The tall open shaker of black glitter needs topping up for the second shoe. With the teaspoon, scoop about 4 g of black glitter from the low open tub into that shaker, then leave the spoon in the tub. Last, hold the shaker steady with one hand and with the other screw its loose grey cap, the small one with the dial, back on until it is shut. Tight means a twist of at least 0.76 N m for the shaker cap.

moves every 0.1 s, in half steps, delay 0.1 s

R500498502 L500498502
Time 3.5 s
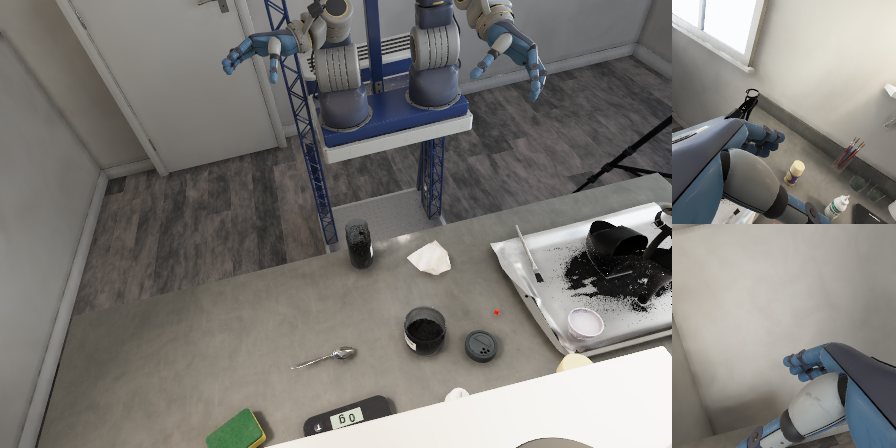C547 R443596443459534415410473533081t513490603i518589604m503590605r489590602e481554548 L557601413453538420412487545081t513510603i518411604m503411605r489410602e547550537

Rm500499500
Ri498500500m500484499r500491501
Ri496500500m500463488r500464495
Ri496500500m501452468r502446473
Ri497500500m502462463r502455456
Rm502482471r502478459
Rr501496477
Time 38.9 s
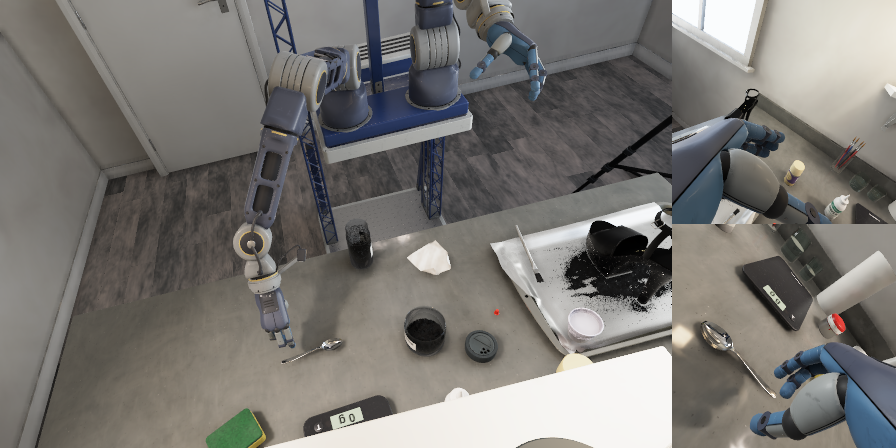C547 R445699357500600500518500402042t512505606i517577607m504541588r492534555e466603440 L557601413453538420412487545081t513510603i518411604m503411605r489410602e547550538

Ri495512497
Rm500500489
Rm500501495
Rt501499500i500501500
Rt501502501i500498501
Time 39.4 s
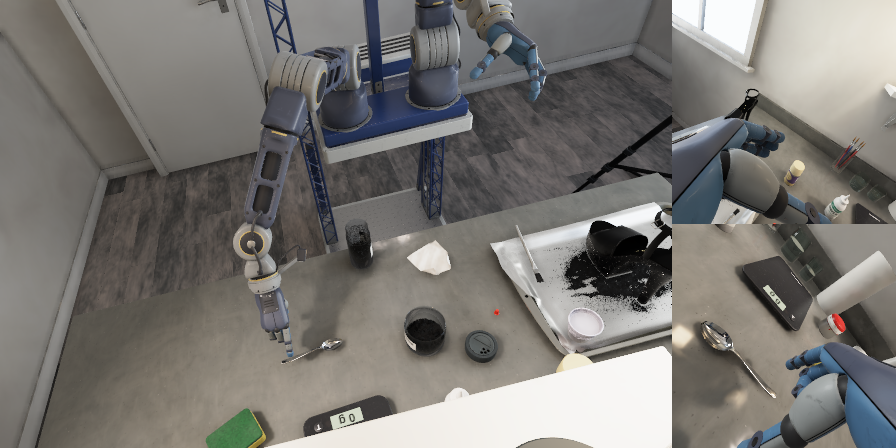C547 R445699357500600500518500402061t512490603i513589604m505537563r492534555e466603440 L557601413453538420412487545081t513510603i518411604m503411605r489410602e547550538

R500500500t501509500i500489498
R500502498t500514495i500486495
R501504496500498500500t500515489i500488491
R501506494t500512487i501490488
R502508490500496502500t500511491i500490492
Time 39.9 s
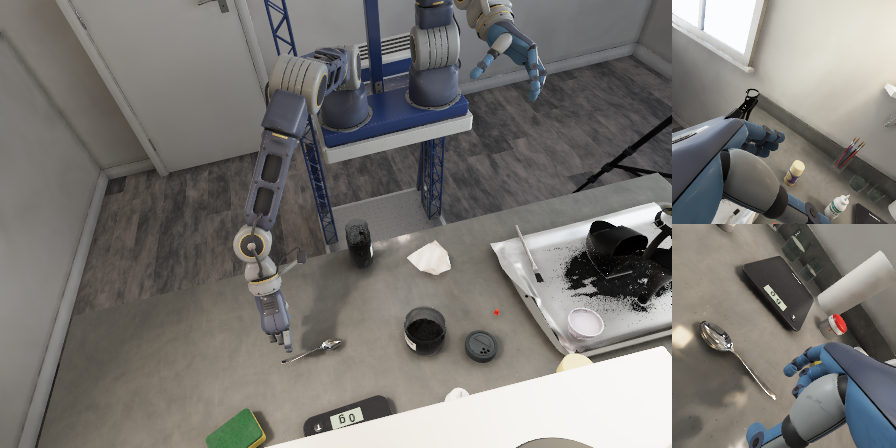C547 R445700356501600500519500402035t513507595i513572596m505537563r492534555e466605439 L557601413453538420412487545081t513510603i518411604m503411605r489410602e547550538

R502510488t501511495i501490495
R502510490500498500500t501510499i501491499
R503510490500498500500t501506500i501495500
R503508490500496500500t500501500i501495500
R503508490t500504500i500496500
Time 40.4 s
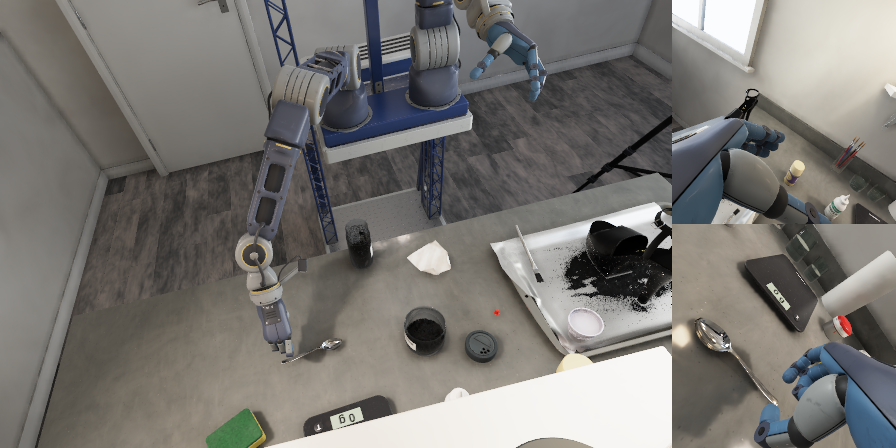C547 R445703353500600500521500402018t514518591i514560592m505537563r492534555e466609438 L557601413453538420412487545081t513510603i518411604m503411605r489410602e547550538

R502508490500498500500t499498499i500496499m500500499
R502508490498498500500i500499500
R501508492498496500500t500502500i500499500
R501506494t501508498i501492497m500500499r500500499
R501502494t501504500i500499500m500500501r499500500
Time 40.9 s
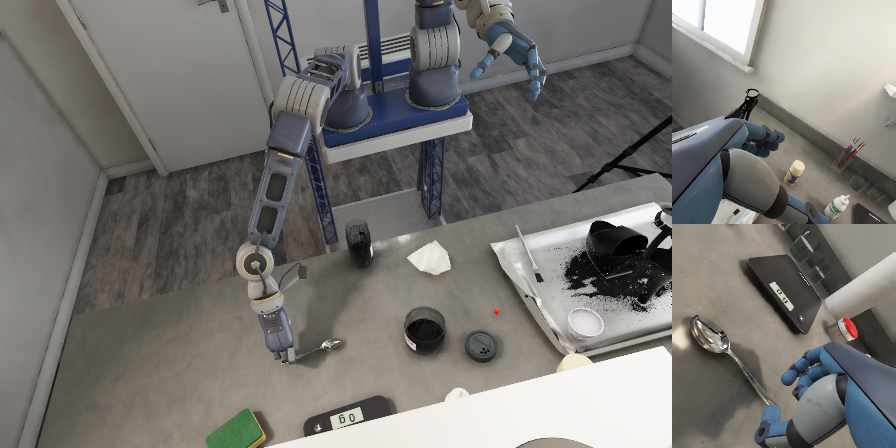C547 R446706350500600500524500403015t513519591i514557592m505537562r492534555e466614436 L557601413453538420412487545081t513510603i518411604m503411605r489410602e547550538

R501502496t501504499i501495499m501500500r500500499
R500506498500498500500t500499501i499504502m500500501r500500501
R500510500
R500512502500500500500i499503501
R500512502
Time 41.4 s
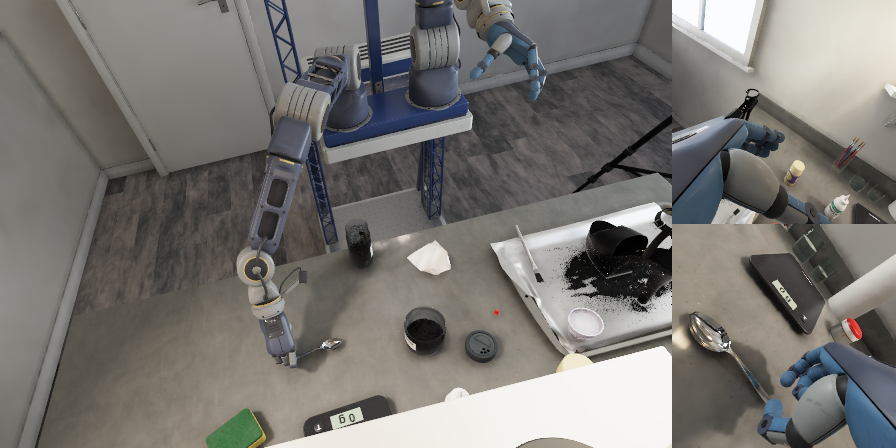C547 R446708349500600500525500403011t514523590i514556592m505537562r492534556e466617435 L557601413453538420412487545081t513510603i518411604m503411605r489410602e547550538

R500514502
R500514502
R500512502
R500512502
R500510502
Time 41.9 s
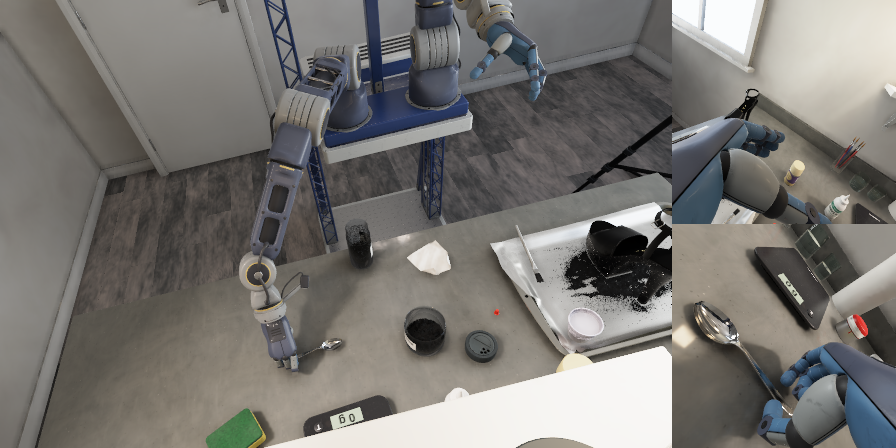C547 R446713349500600500525500403011t514523591i514556592m505537562r492534556e465620434 L557601413453538420412487545081t513510603i518411604m503411605r489410602e547550538

R500508502e492506501
R502504502
hold
Ri500501500
hold
Rt500502500i500498500
Rt500505500i500496501
hold
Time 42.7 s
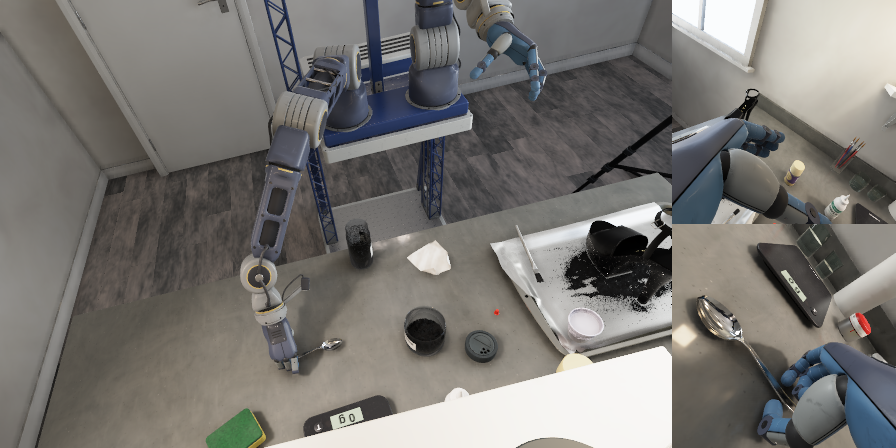C547 R446714349500600500525500403011t514523590i514556591m505537562r492534556e464621434 L557601413453538420412487545081t513510603i518411604m503411605r489410602e547550538

Ri500496501
Ri501495500
Ri501495500
Rt500496500i500495500
Ri500496500
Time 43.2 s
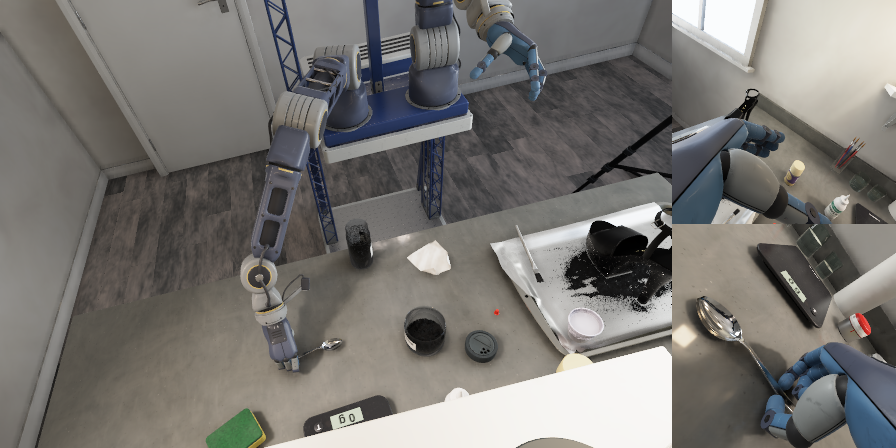C547 R446714349500600500525500403003t514528590i516549591m505537562r492534556e464621434 L557601413453538420412487545081t513510603i518411604m503411605r489410602e547550538

Ri500496500
Ri500496500
Ri500496500
Rt500501500i500499500
Rt501504499i501498499m500500498r500500498
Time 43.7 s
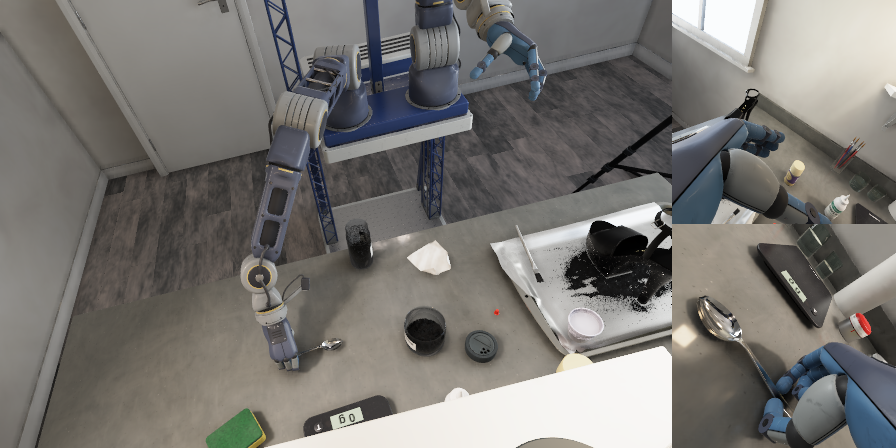C547 R446714349500600500525500403004t514524590i516545591m505537562r492534556e464621434 L557601413453538420412487545081t513510603i518411604m503411605r489410602e547550538

Rt501505499i501498499m500500497
Rr500500497
Rt500504499i500497499m500500497
Rm500500497r500500498
Rt500504499i500496499r500500498
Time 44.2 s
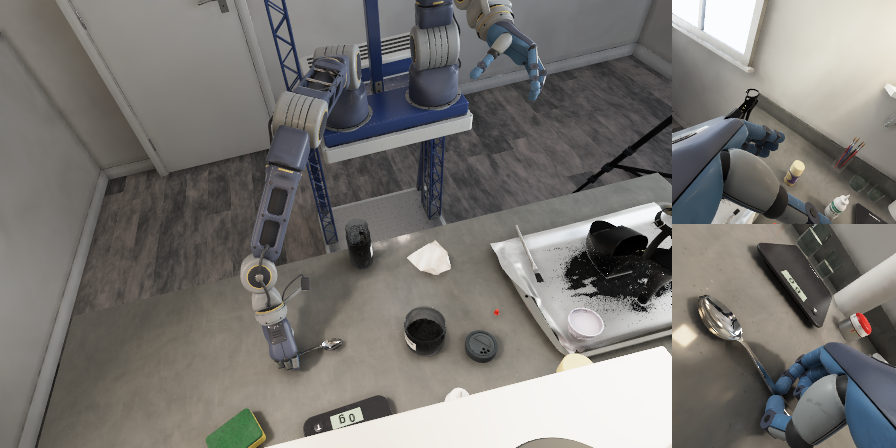C547 R446714349500600500525500403000t514527590i516543591m505537558r492534553e464621434 L557601413453538420412487545081t513510603i518411604m503411605r489410602e547550538

R500500502m500500497r500500498
Rr500500498
R500498502
R500492502m500501498r500501498
R502486502
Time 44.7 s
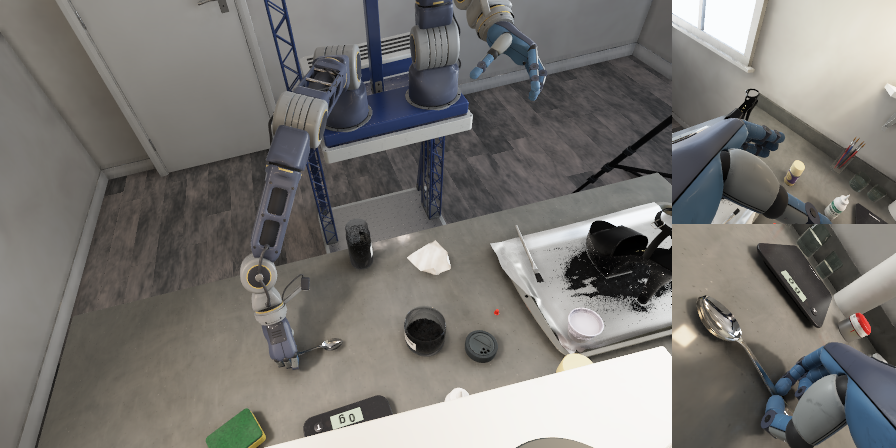C547 R446713349500600500525500403000t514527590i516543591m505537555r492534550e464621434 L557601413453538420412487545081t513510603i518411604m503411605r489410602e547550538

R502482502
R500480502
R500480502t501506498i501496498r500501499
R500478502
R500478502
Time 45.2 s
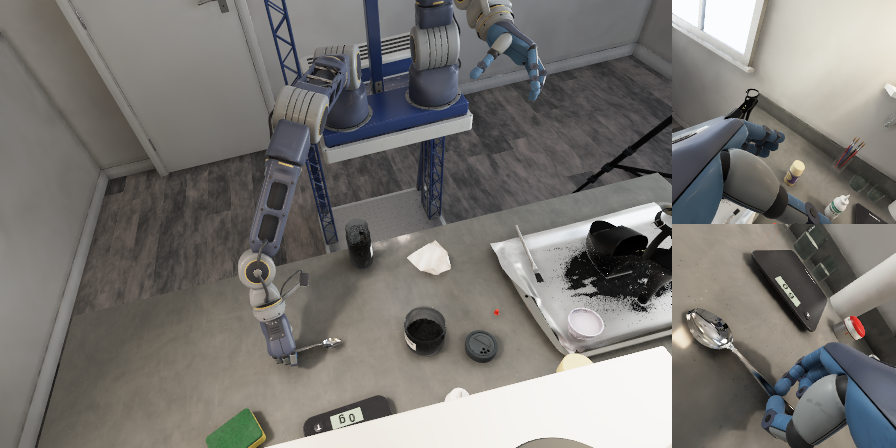C547 R446709349500600500525500403000t514527591i516542591m505538554r492535549e465618435 L557601413453538420412487545081t513510603i518411604m503411605r489410602e547550538

R500478502
R500480502
R500484502
hold
hold
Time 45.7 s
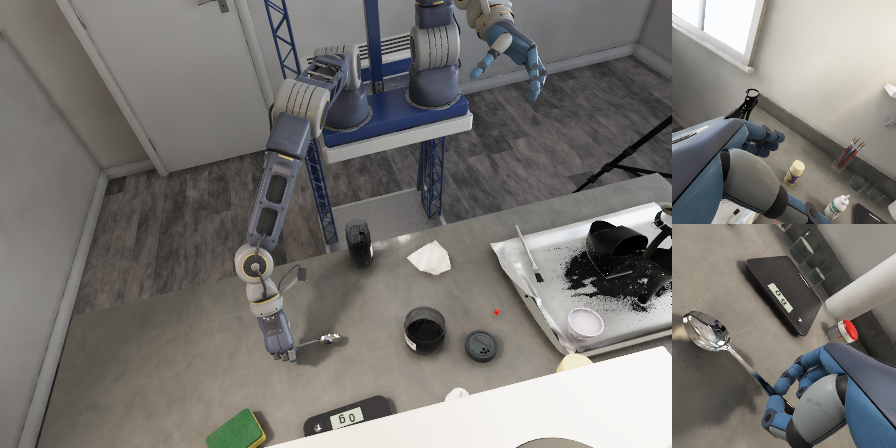C547 R446705349500600500525500403000t514527591i517542591m505538554r492536548e466615436 L557601413453538420412487545081t513510603i518411604m503411605r489410602e547550538

hold
R509488497502500502500
R518478491501500504500
R527464484503500509500
R532456479502500510500
R538450476502500510500
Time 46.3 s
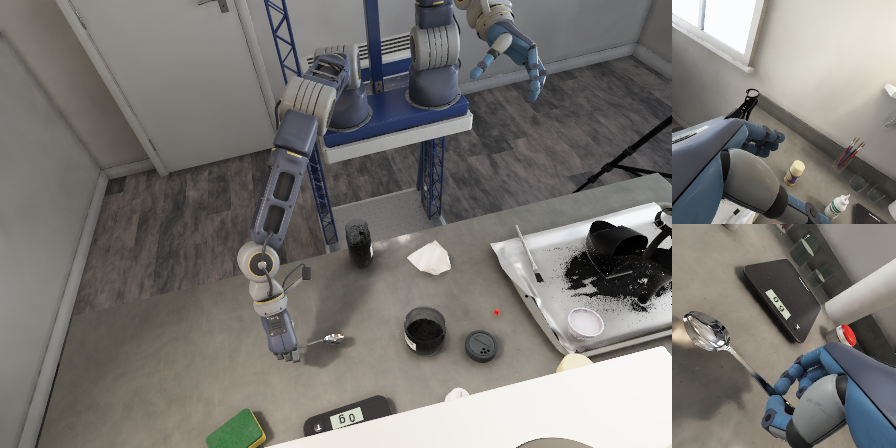C547 R449701347497600501525502403000t514527591i517542591m505538554r492536548e470614435 L557601413453538420412487545081t513510603i518411604m503411605r489410602e547550538

R538452477504500513500
R540454480504500513500
R543454484504500515500
R548456493501500518500
R555458500501502522500
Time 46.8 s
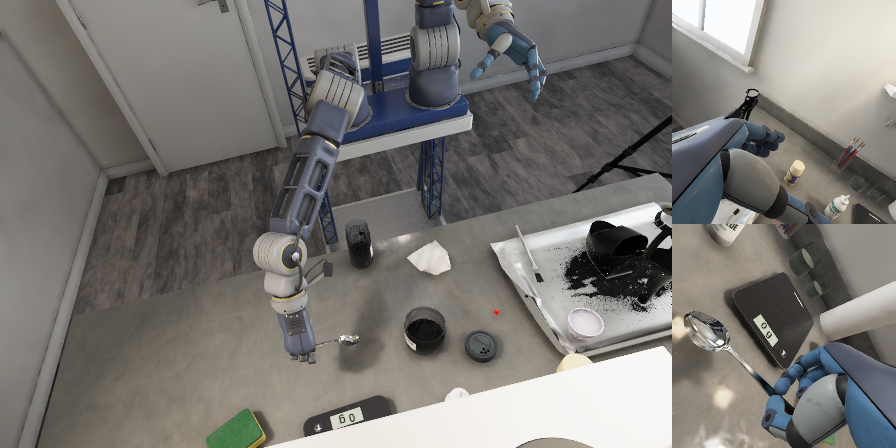C547 R459689341485599505524508403000t514527591i517542591m505538554r492536548e483613435 L557601413453538420412487545081t513510603i518411604m503411605r489410602e547550538

R562462507500504526500
R567464514500504528500
R568466519499502530500
R568468521499502532500e592500530
R568474521497504532500e594516533
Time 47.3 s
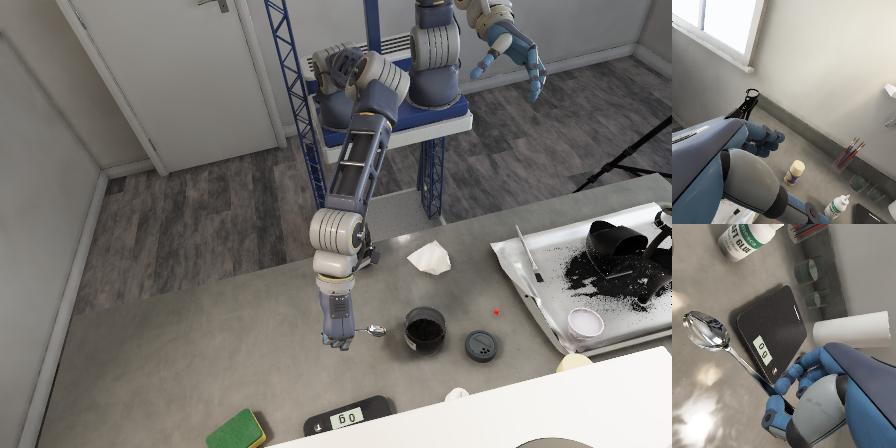C547 R474679343462592505520514403000t514527591i517542591m505538554r492536548e507610440 L557601413453538420412487545081t513510603i518411604m503411605r489410602e547550538

R564478520495504530500e598538533
R564486520497504530500e596558533
R562488518497504530500e584568531
R552492514496502526500e565564526
R537496512497502518500e541548521
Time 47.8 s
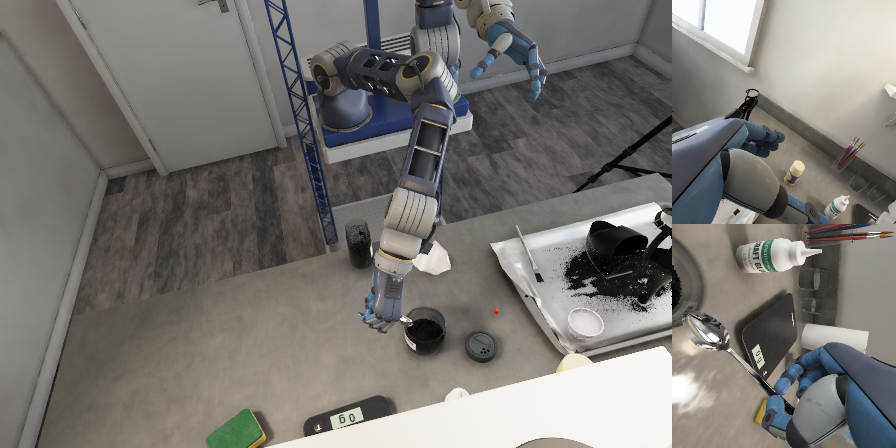C547 R491674347438578504512515402000t514527591i517542591m505538554r492536548e531620449 L557601413453538420412487545081t513510603i518411604m503411605r489410602e547550538

R517496509498500510500
R505498505t502506497i500497499
R500498502500500500500
hold
hold
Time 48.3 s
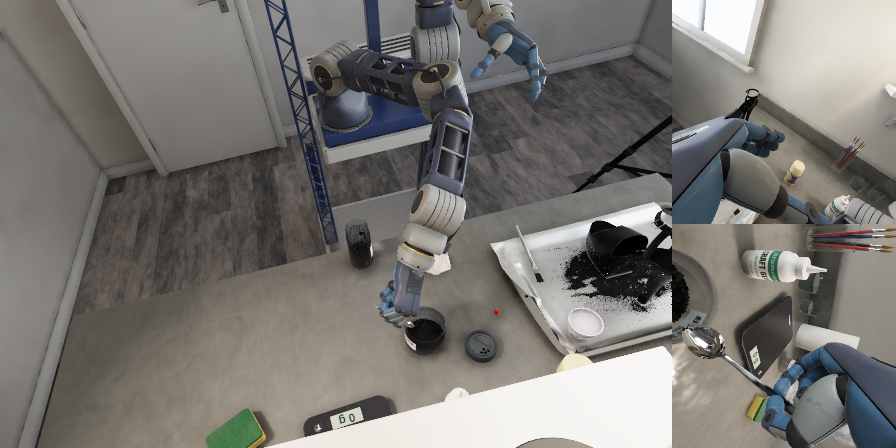C547 R496673349431573503511515402000t514527591i517542591m505538554r492536548e537626452 L557601413453538420412487545081t513510603i518411604m503411605r489410602e547551538

R501500504500506500500
R505502507500512500500
R507504509500518498500
R510508512500522498500e497538491
R510510512502524498500
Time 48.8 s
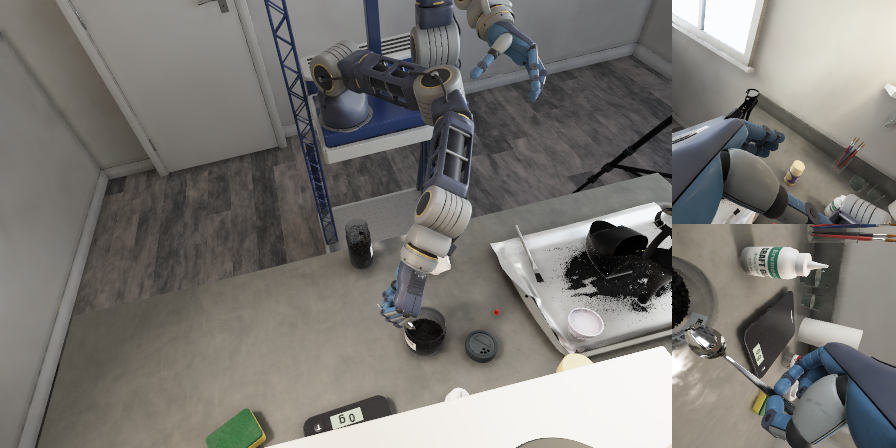C547 R497674350432573509503515401000t514527591i516542591m505538554r492536548e537629451 L557601413453538420412487545081t513510603i518411604m503411605r489410602e547551538

R511518510504522499500
R507522507505518497500
R505530505505514495500e479542481
R504532503505510495500e476556482 Le501500496
R504534503505506495500e478554484
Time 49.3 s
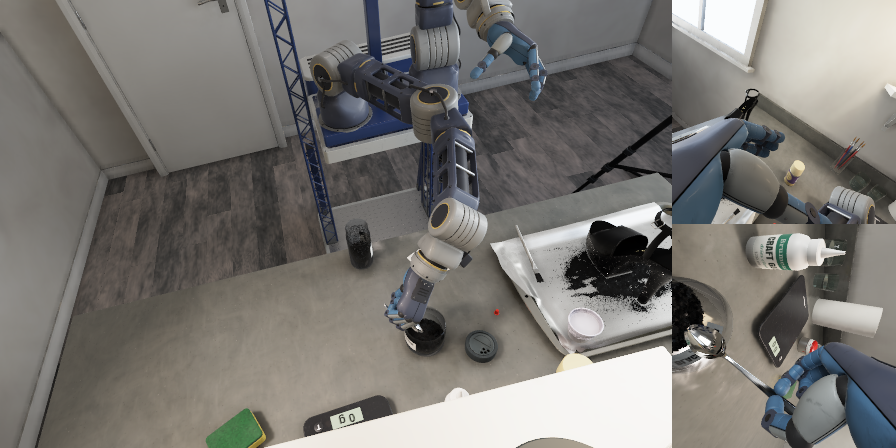C547 R500680352437574524485518403000t514527591i516542591m505538554r492536548e533638448 L557601413453538420412487545081t513510603i518411604m503411605r489410602e547551538

R504528503505504493500e479536491
R500524502503502492500e485522492
R498520502501502492500e489516494
R498518502501502494500e492510499
R498514502501500494500e494504497
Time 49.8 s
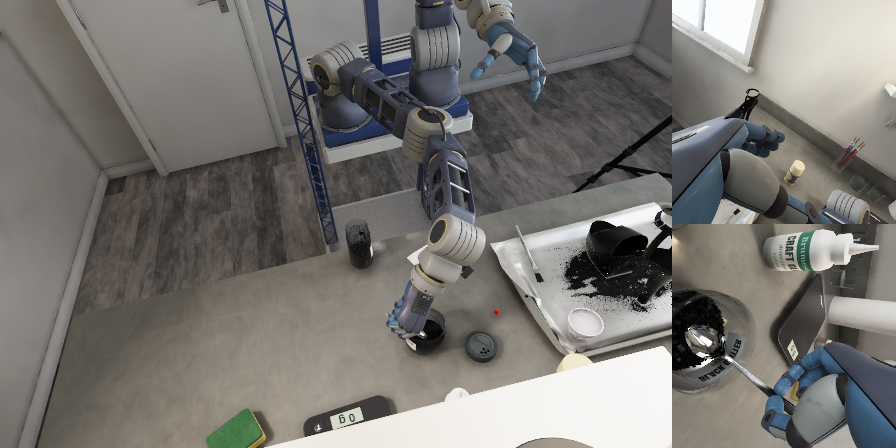C547 R501688352442577529483523404000t514527591i516542591m505538554r492536548e529648445 L557601413453538420412487545081t513510603i518411604m503411605r489410602e547551538

R498512502501500494500
R495508503
R498504502499500496500
R498502502
R498498502500500500500
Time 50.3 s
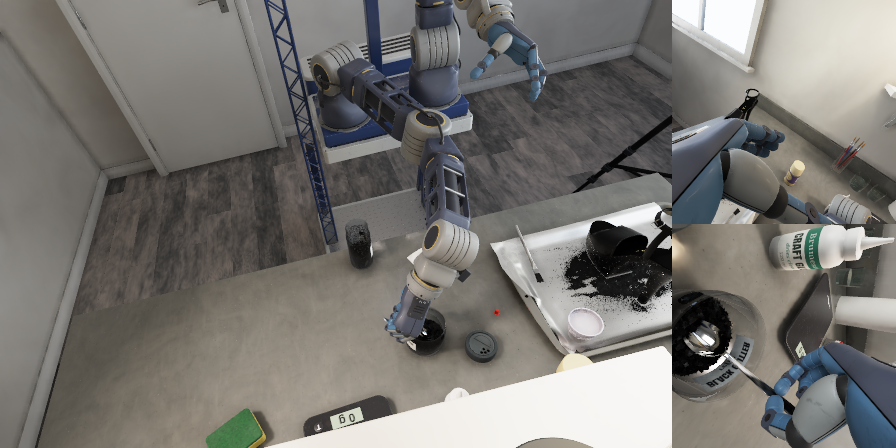C547 R500691352446579529483524404000t515527591i516542591m505538554r492536548e528649445 L557601413453538420412487545081t513510603i518411604m503411605r489410602e547551538

R500498502
hold
hold
hold
hold
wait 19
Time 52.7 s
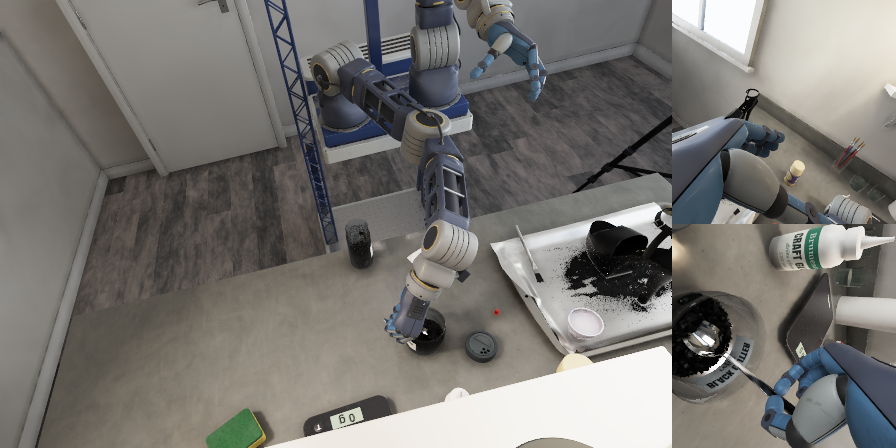C547 R500691352446579529483524404000t515527591i516542591m505538554r492536548e528649444 L557601413453538420412487545081t513510603i518411604m503411605r489410602e547551538

hold
Rt501506497i500498500
Rt500502499i500499500
Rt500499500i500501500
Rt500497500i500503500
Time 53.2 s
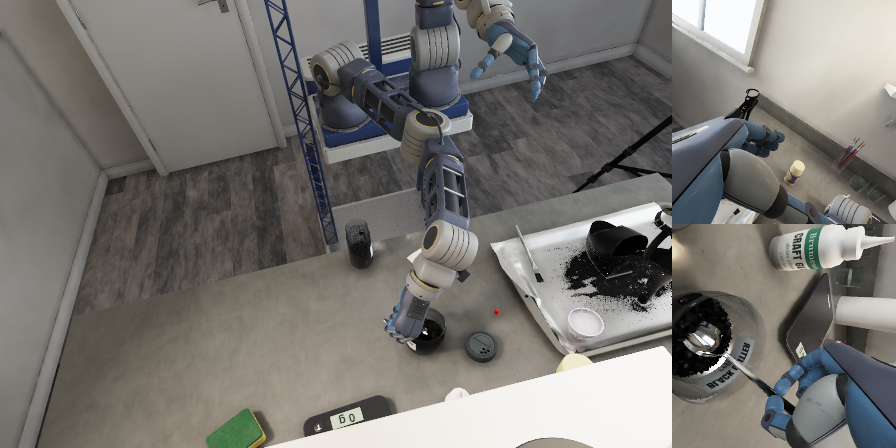C547 R500691352446579529483524404000t515527591i516542592m505538554r492536548e528649444 L557601413453538420412487545081t513510603i518411604m503411605r489410602e547551538

Rt500495500i500505500
Rt499487500i498517500m500499503r500499503
Rt499491500m500500505r500499504
Rt499497499m500500505r500499505
Rt500502499m500500505r500499504
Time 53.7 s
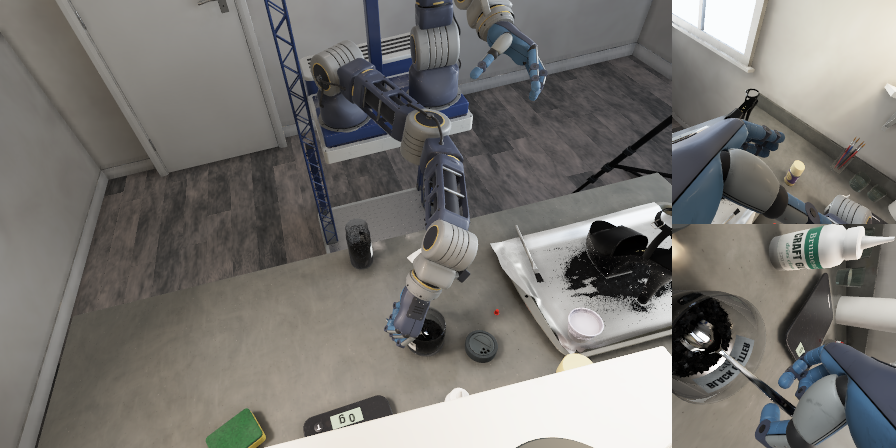C547 R500691352446579529483524404017t514517591i515555592m505537556r492535550e528649445 L557601413453538420412487545081t513510603i518411604m503411605r489410602e547551538

Rm500499504r500499503
R500496502r500499502
R506488499
R513476496r500500501e485506494
R514460498e485502492
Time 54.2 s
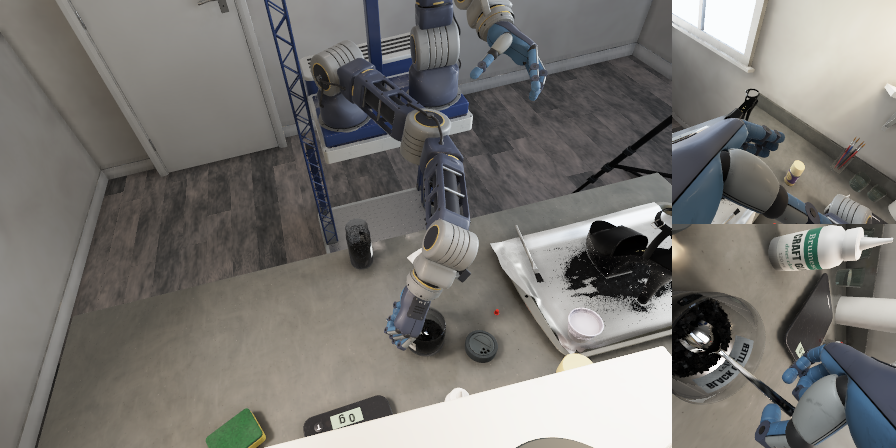C547 R501691352446579529483524404017t514519591i514560591m505536562r492534555e528648444 L557601413453538420412487545081t513510603i518411604m503411605r489410602e547551538

R514452504
R511438508
R508434515
R496430526
R486432536
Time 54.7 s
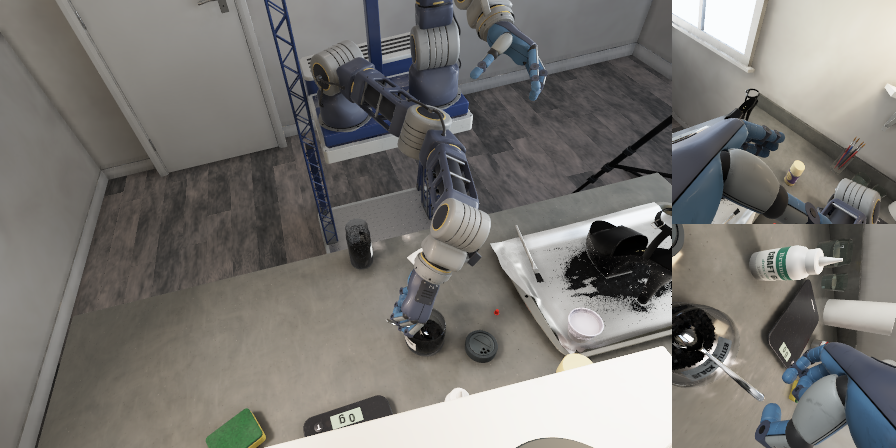C547 R504675353446579529483524404017t514519590i514560591m505536562r492534555e530643445 L557601413453538420412487545081t513510603i518411604m503411605r489410602e547550538

R484444536
R486460528
R491476517
hold
hold
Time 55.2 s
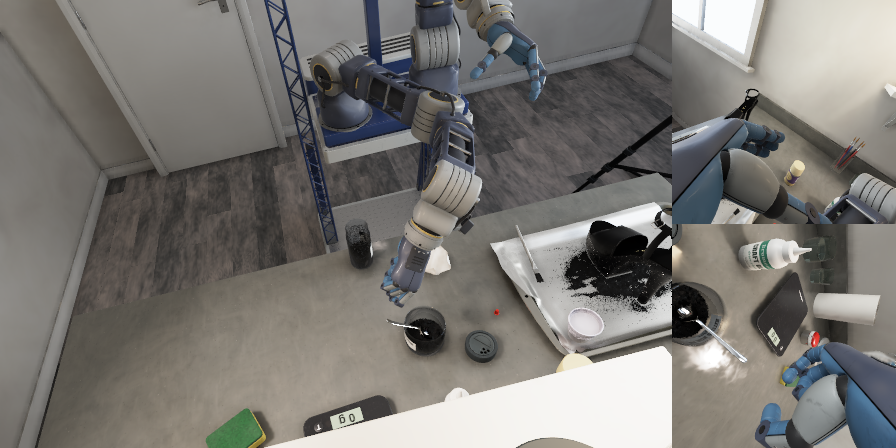C547 R501665360446579529483524404017t514519590i514560591m505536562r492534555e536640449 L557601413453538420412487545081t513510603i518411604m503411605r489410602e547550538

hold
hold
hold
hold
hold
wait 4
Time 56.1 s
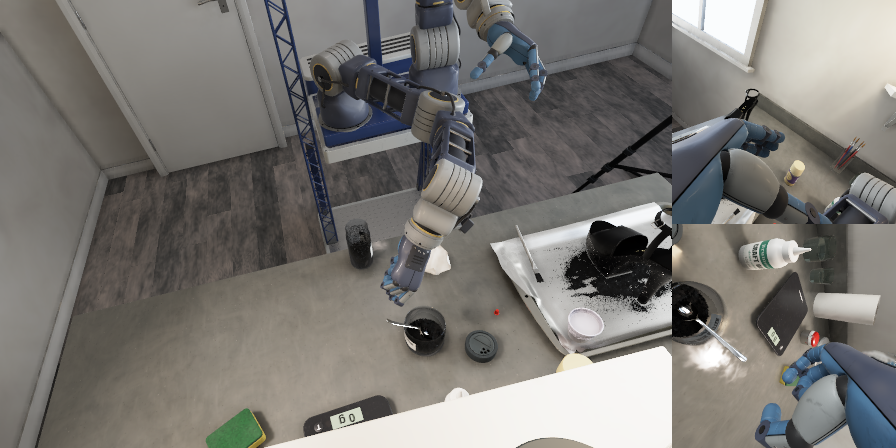C547 R501665360446579529483524404017t514519590i514560591m505536562r492534555e536640449 L557601413453538420412487545081t513510603i518411604m503411605r489410602e547550538

Rt500498503i499503505m500500504
Rt500491511i500512512m499504519
Rt501479514i501523513m499523537
Rt501475510i503524508m500544539
Rt500480503i505517501m501546525
Rt498489499i504506499m501533508
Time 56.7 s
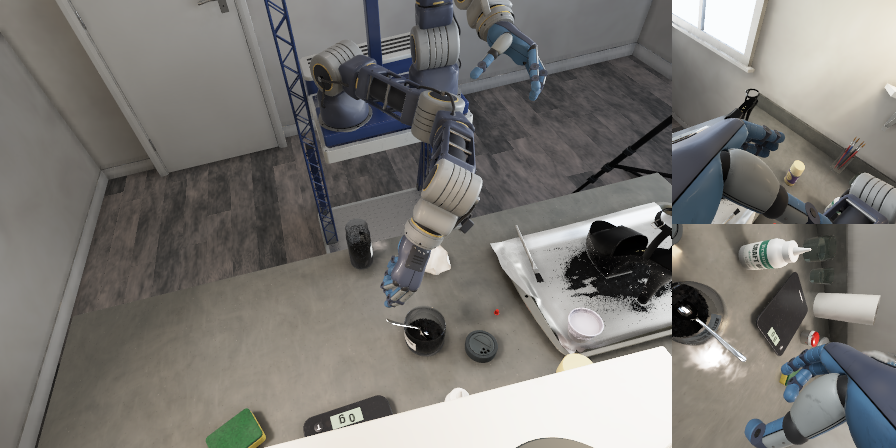C547 R501665360446579529483524404054t515501605i515582605m504554597r492534555e536640449 L557601413453538420412487545081t513510603i518411604m503411605r489410602e547550538

Rt498495499i504502500m501518500
Ri502501500
hold
R507504507501500494500t500511501i500489501m500491500
R533522521504498476500m500488500
